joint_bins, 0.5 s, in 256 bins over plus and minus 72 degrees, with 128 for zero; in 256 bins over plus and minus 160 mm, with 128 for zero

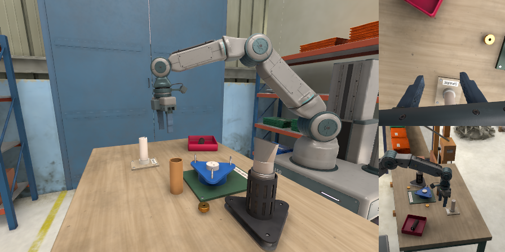R joints 30 38 13 69 -9 76 -28, 610 -233 123, -5 -1 -100, -19 98 0, 59. Torso joints 404. Camera 797 420 270, -39 -90 -20, -91 40 0

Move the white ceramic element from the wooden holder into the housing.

119 138 126 111 133 118 152 138 128
